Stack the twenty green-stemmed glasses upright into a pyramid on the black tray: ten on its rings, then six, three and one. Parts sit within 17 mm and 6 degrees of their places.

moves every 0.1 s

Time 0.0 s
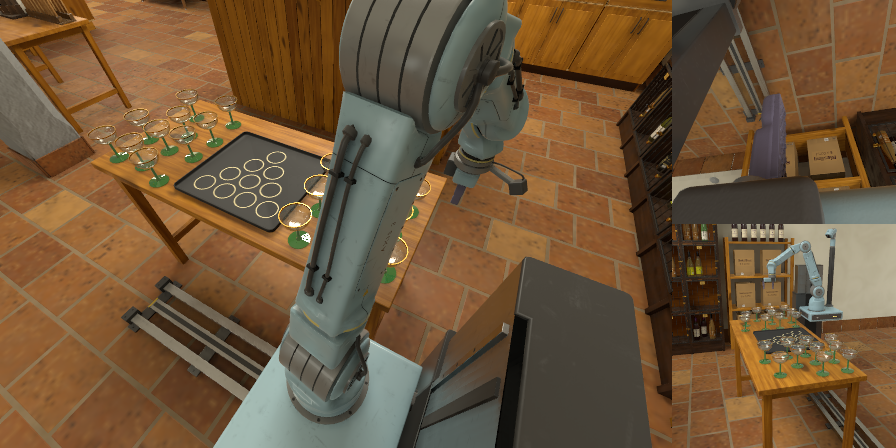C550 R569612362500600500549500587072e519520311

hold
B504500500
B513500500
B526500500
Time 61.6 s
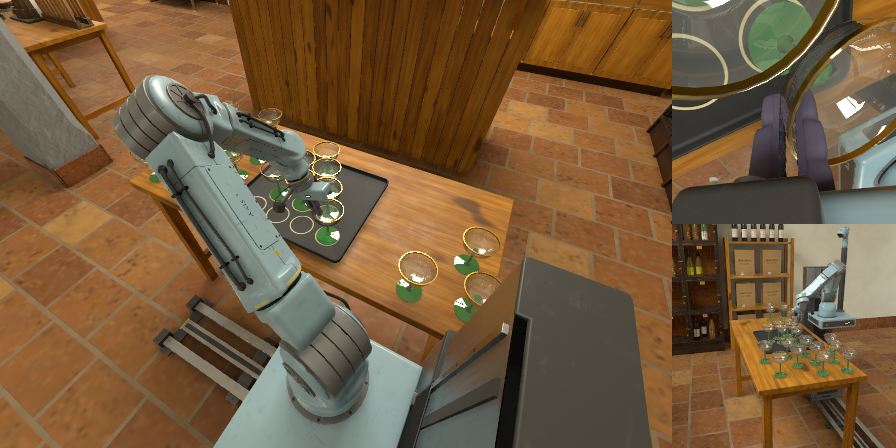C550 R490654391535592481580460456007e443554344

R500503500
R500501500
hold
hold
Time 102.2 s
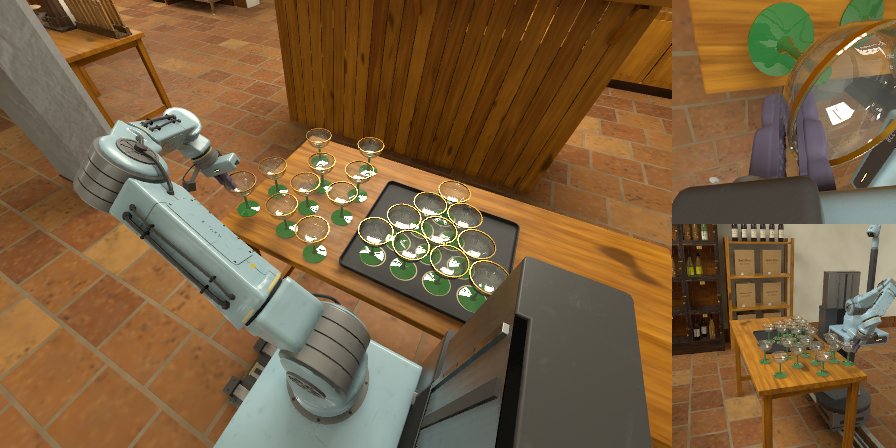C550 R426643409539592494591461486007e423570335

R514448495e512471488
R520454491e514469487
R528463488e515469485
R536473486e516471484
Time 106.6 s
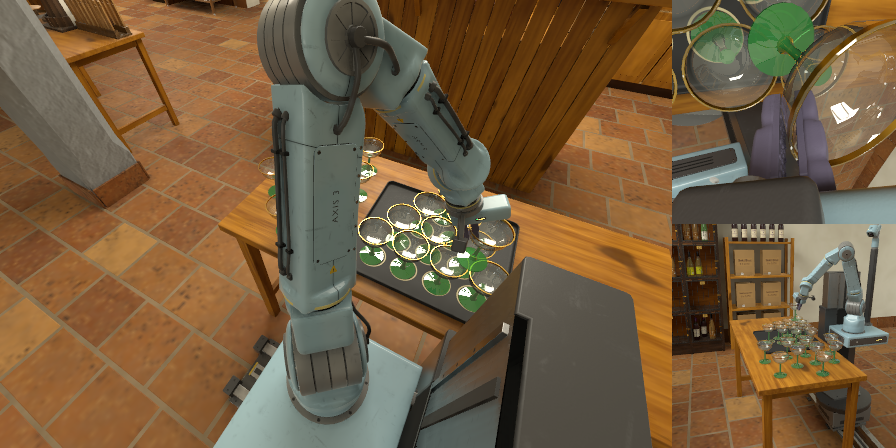C550 R577625348541591493590458486007e499524329

hold
hold
hold
R499499500
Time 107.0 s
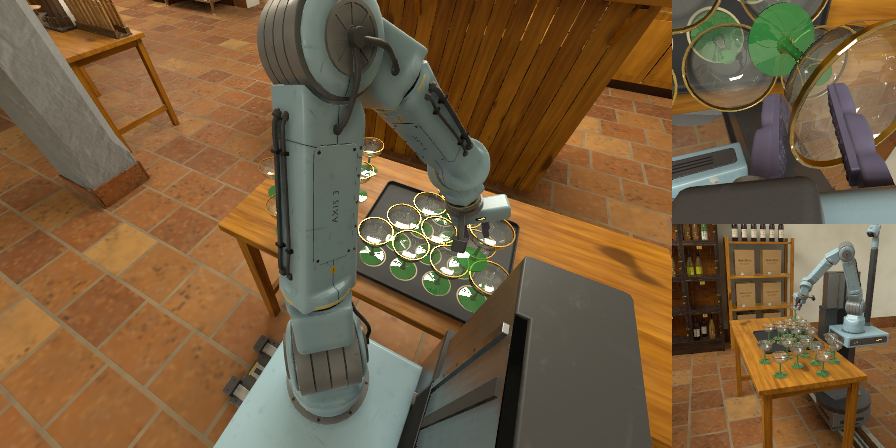C550 R577625348541591493590458486027e499524329

R493491501
R486481502
R483471503
R482467504e488487463
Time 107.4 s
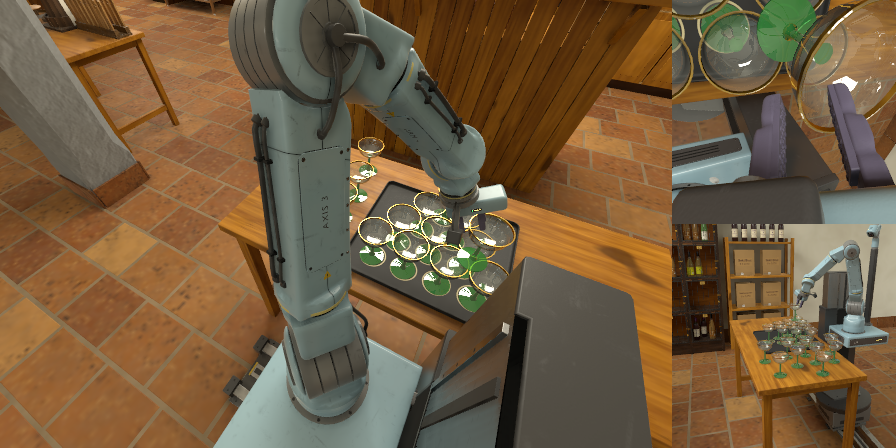C550 R572617349541591493590458486027e493522322

R475475505e496487458
R468487507499500501500e503490461
R459495510e509492464
R454501512e514494470
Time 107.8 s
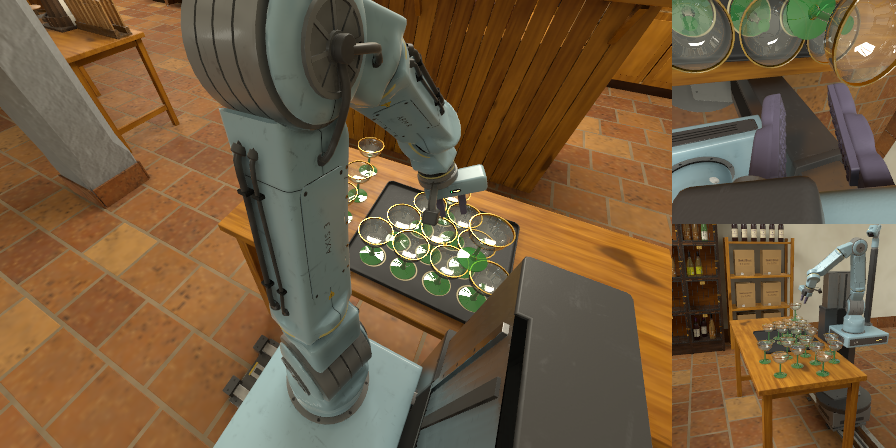C550 R558610352541591493590459486027e494517304

R452506513e509497483
R452509513
R452511512500500501500
R451514512
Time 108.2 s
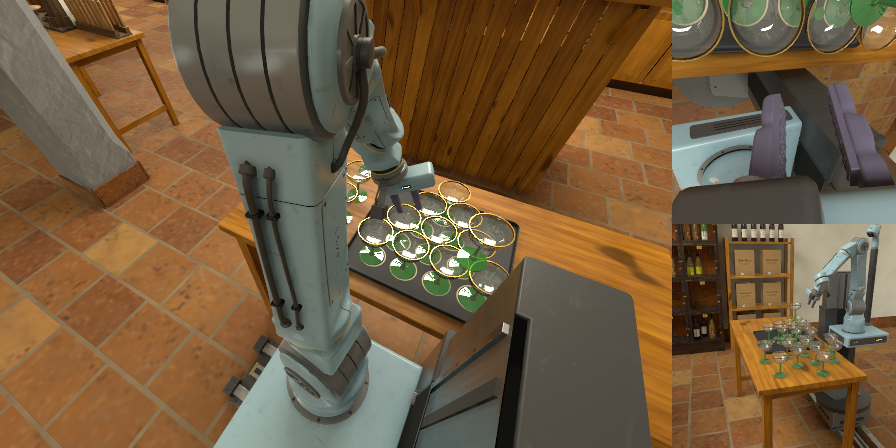C550 R537613358541591493590459486027e493516301

R452516512
R452518513
R454518512
R454518512
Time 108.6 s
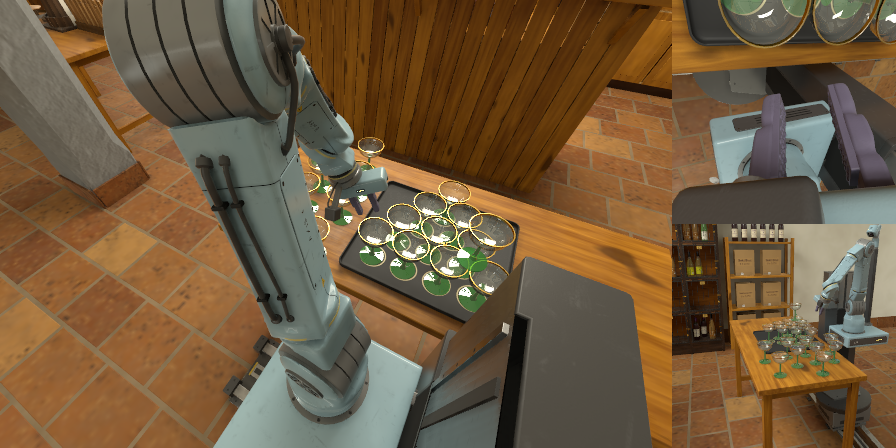C550 R516621363540591493590459486027e479519308

R453517512500500501500
R454517512
R454518512501500501500
R454518513
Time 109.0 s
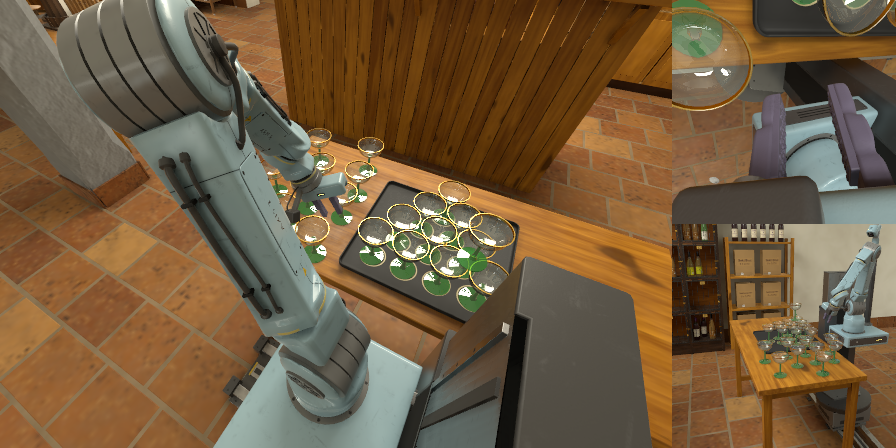C550 R496629369540592494590460486027e465525314

R454519512500500501500
R455520512
R462520511
R472519508
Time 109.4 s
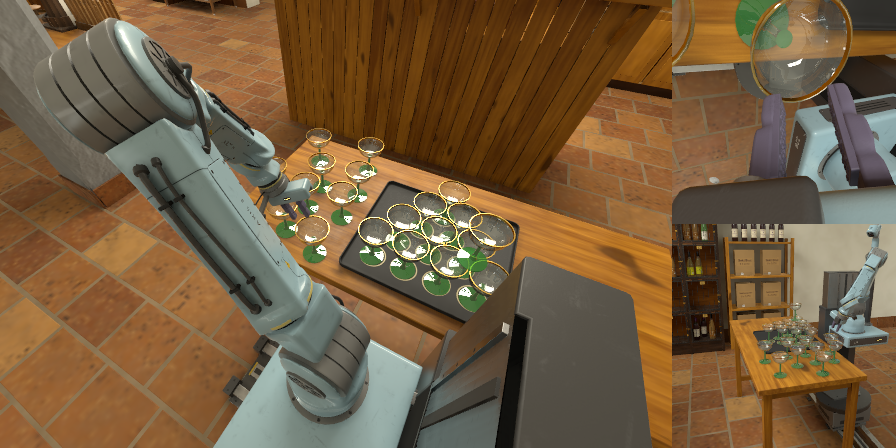C550 R477638374539592493591460486027e452533319

R484513504
R494505501
hold
hold
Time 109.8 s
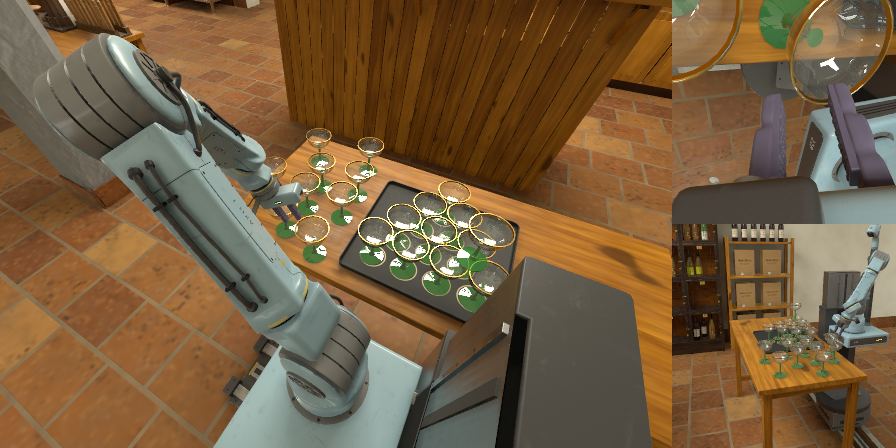C550 R472641375539592493591461486027e448535321

hold
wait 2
R500499501
hold
hold
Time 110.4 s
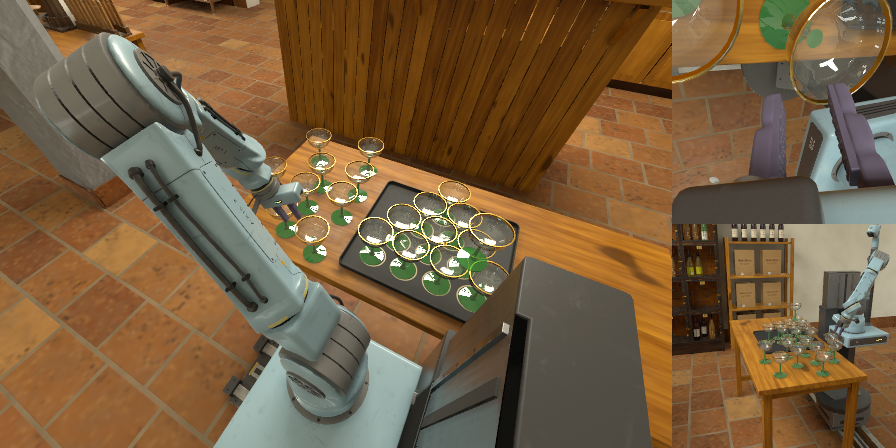C550 R472641375539592494591461486027e449535321

R503510499
R506520499
R508526498
R509527497
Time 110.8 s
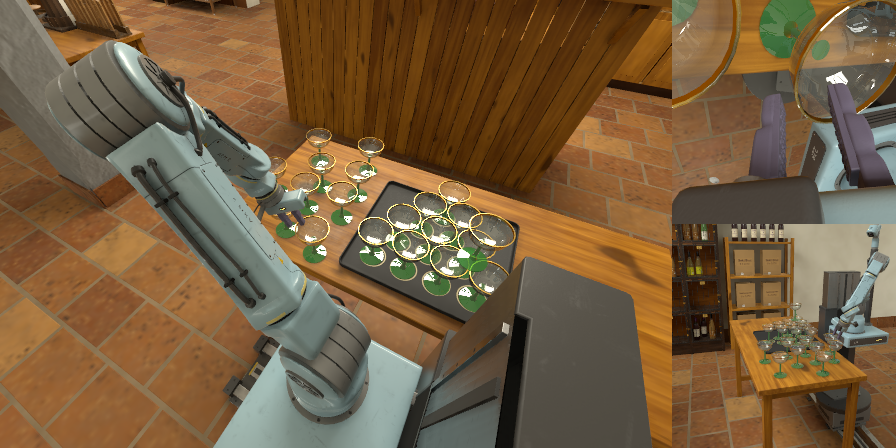C550 R474648375539592493591461486027e446539325

R510523498
R510516499
R506507499
hold
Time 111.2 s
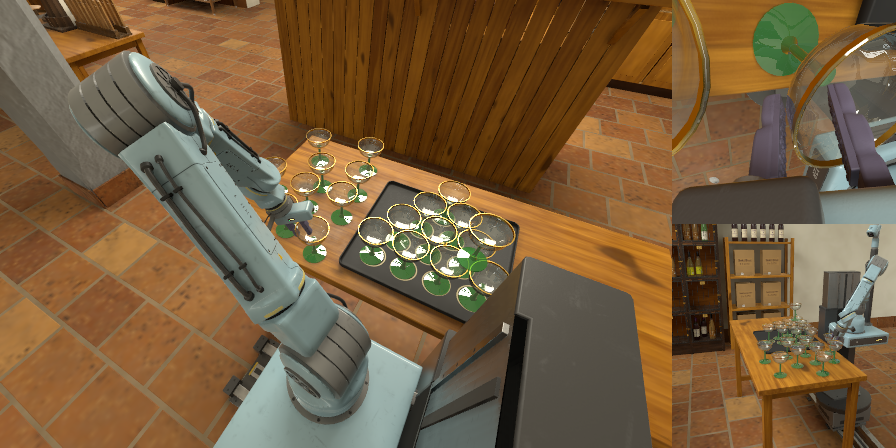C550 R478656374539592493591461486027e445542331

hold
hold
R500500500501500500473
hold
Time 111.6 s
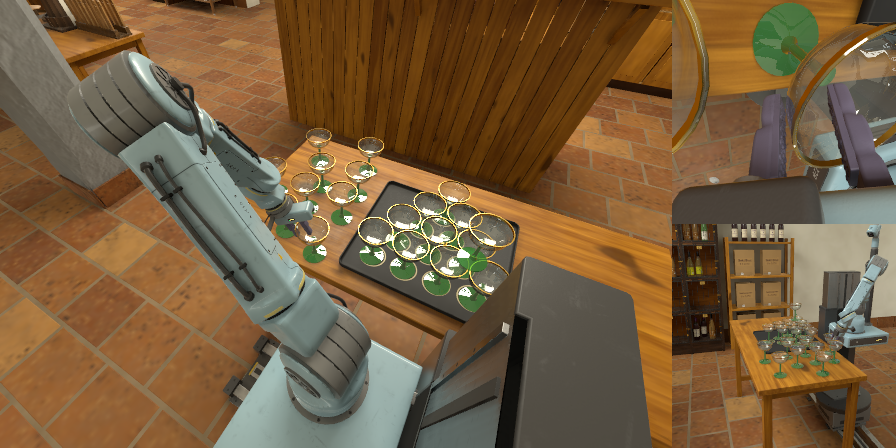C550 R478656374539592494591461486024e445542330

hold
hold
hold
hold
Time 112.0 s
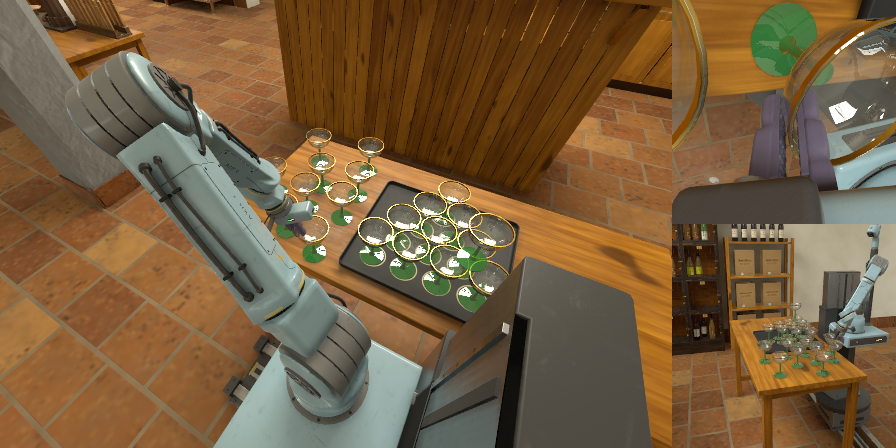C550 R478655374539592494591461486008e445542330

R500499500
R502488500
R506475500
R514462500
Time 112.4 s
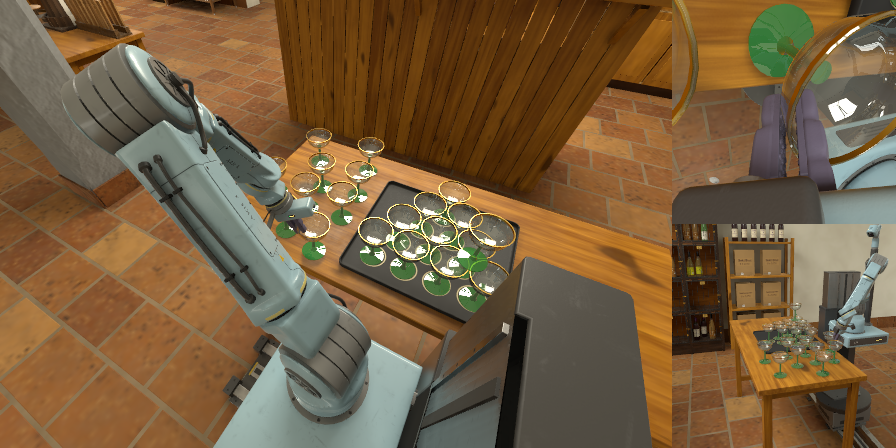C550 R479650374538592494591461486007e448539327

R521454501
R526453500499500500500
R530454500
R534458500e530481481
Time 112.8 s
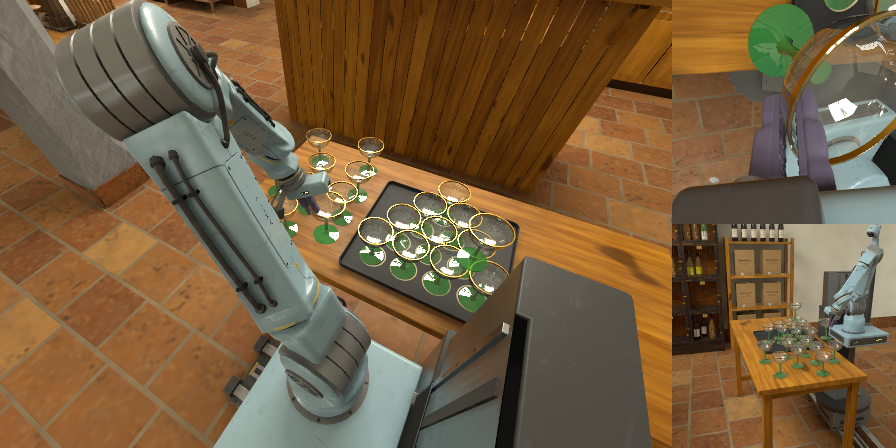C550 R490630374538592494591461486007e462527317

R538463500
R543470499
R549477499
R552486499
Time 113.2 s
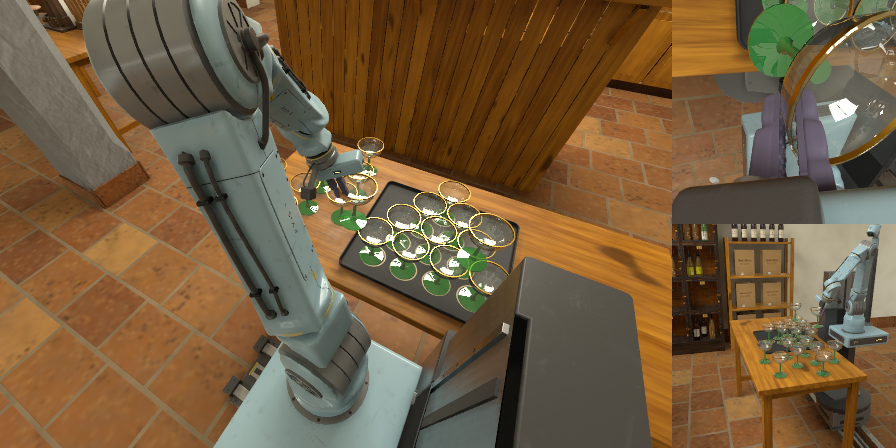C550 R509616373538592494591461486007e475521312

R553493499
R553497499
R554499499501500499500
R555499500
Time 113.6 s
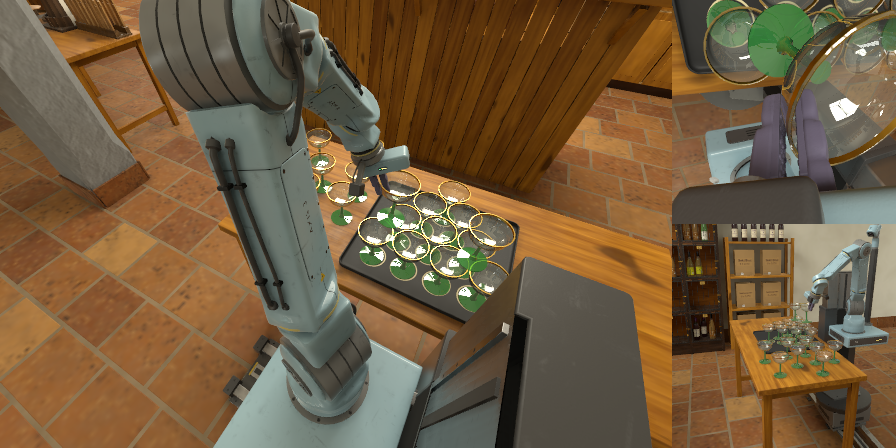C550 R530614373538592494591461486007e483521316

R554499500
R554500500500500499500
R553500500
R553501500
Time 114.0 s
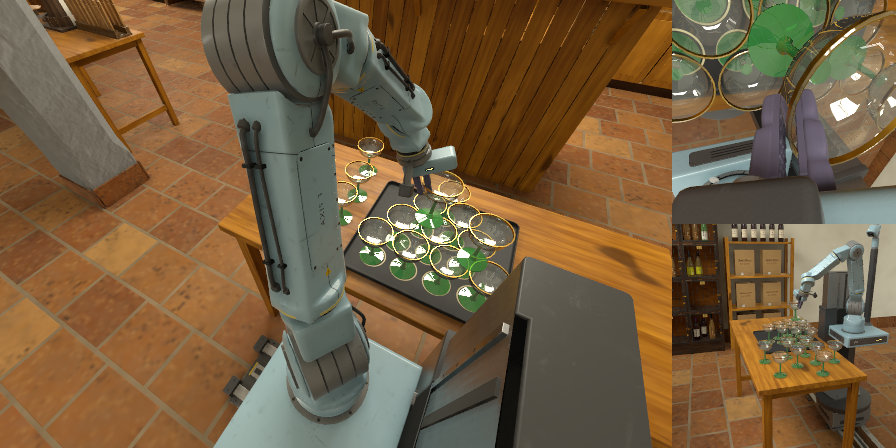C550 R554614372539592493591461486007e490523325

R553502501
R544505501
R531506500
R515504500
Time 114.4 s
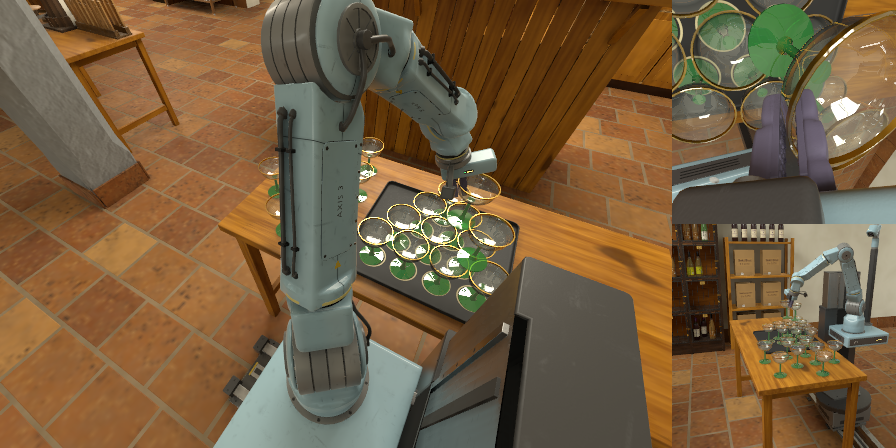C550 R576616372539592493591461486007e500527333

hold
hold
hold
hold
R500500500500500499500
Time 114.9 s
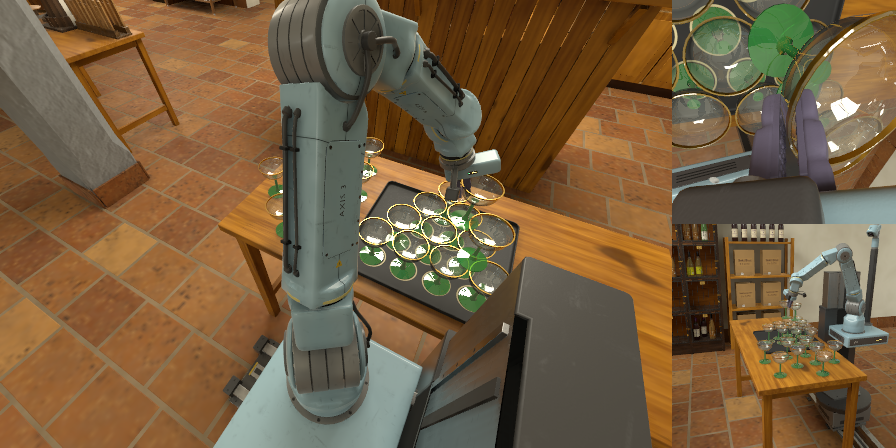C550 R577617372539592494591460486007e501527334

R500503500501500499500
R499509499502500499500
R498513498502500498500
R498515498
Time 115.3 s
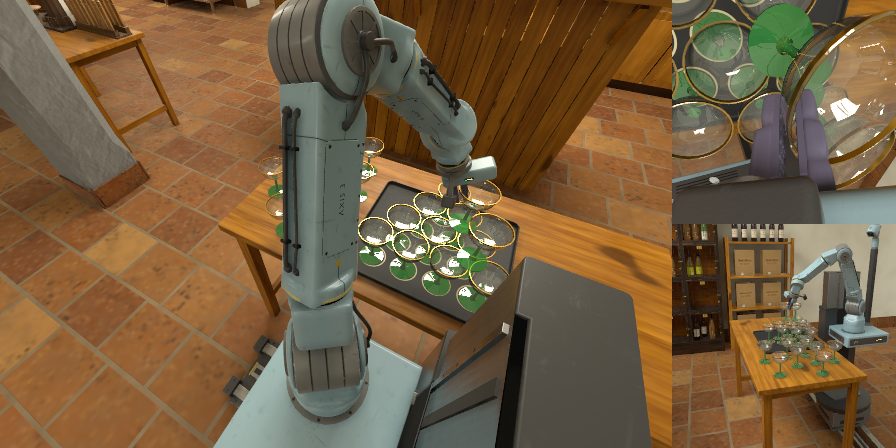C550 R577621372541591496590459485007e501527335

R499514499501500499500
R500511499
R500506499
hold
